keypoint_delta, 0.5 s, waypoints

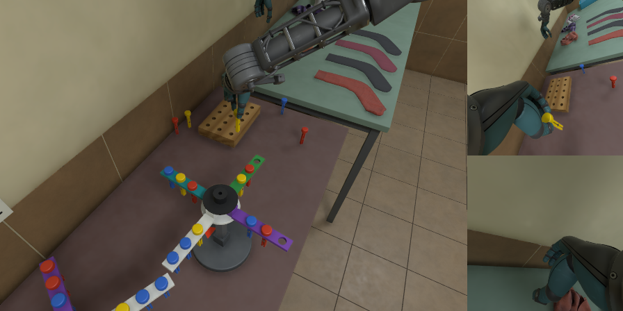R 143 549 1360, 0 100 0, -54 0 84, 60, tips 15 9 124, 21 84 125, 4 84 125, -12 85 122. L 21 512 639, -1 100 0, 18 0 -98, 18, tips 15 -30 124, 24 -63 125, 7 -64 125, -10 -42 56. Base. Camera 797, 1 74 67, 100 -2 0

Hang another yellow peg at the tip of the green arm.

R500500500500500500500500500t501500500i500500500m500500500r500500500 L545474398499500517506499487t501492498i499504499m499504498r500499500 B500500500
